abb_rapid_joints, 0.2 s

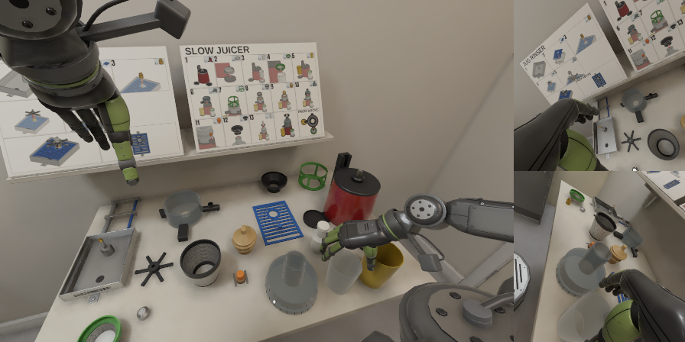R joints 66 122 -94 129 120 -36 -59, 228 -404 120, 0 0 -100, 74 67 0, 96, tips 15 -9 124, 21 103 125, 4 103 125, -13 104 121, -28 102 104. L joints 127 14 -84 95 91 -96 81, 425 -24 455, 0 0 -100, -100 0 0, 96, tips 15 12 123, 21 -106 124, 4 -106 125, -13 -107 122, -28 -104 102. Torso joints 414. Base. Head -32 36. Camera 95 -49 620, 69 -43 -58, -53 -85 0
T_ROB_R: MoveAbsJ [65.6,122.0,-94.3,128.7,120.0,-36.0,-59.2], vmax, fine, tool0;
T_ROB_R: g_MoveTo 96.0;
T_ROB_R: Set_thumb [15.2,-8.8,124.1];
T_ROB_R: Set_index [21.2,102.5,125.0];
T_ROB_R: Set_middle [4.1,103.1,125.1];
T_ROB_R: Set_ring [-12.6,103.5,121.3];
T_ROB_R: Set_little [-27.9,102.0,103.5];
T_ROB_L: MoveAbsJ [127.5,14.1,-83.8,94.6,91.1,-96.3,80.7], vmax, fine, tool0;
T_ROB_L: g_MoveTo 96.0;
T_ROB_L: Set_thumb [15.0,12.0,123.1];
T_ROB_L: Set_index [21.1,-105.7,124.2];
T_ROB_L: Set_middle [4.0,-106.2,125.3];
T_ROB_L: Set_ring [-12.5,-106.9,121.5];
T_ROB_L: Set_little [-28.1,-104.4,102.2];
Set_torso [414.2];
Set_base [0.0,0.0,0.0];
Set_head [-31.8,35.6];

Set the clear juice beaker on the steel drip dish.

T_ROB_R: MoveAbsJ [65.5,120.7,-96.8,127.8,119.4,-33.9,-60.3], vmax, fine, tool0;
T_ROB_R: Set_thumb [15.2,-8.7,124.2];
T_ROB_R: Set_index [21.3,103.2,125.1];
T_ROB_R: Set_middle [4.1,102.9,125.1];
T_ROB_R: Set_ring [-12.7,103.8,121.3];
T_ROB_R: Set_little [-27.9,102.3,103.9];
Set_base [0.1,-0.1,0.0];
Set_head [-31.8,35.7];
